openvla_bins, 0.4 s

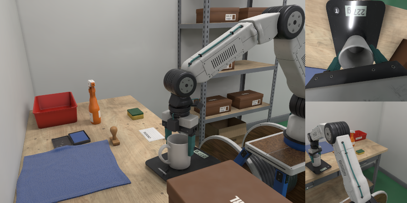R 90 155 780, 3 95 31, 74 18 -64, 78. Camera 474, -3 -95 -31

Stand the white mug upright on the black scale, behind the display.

128 129 128 128 128 128 254
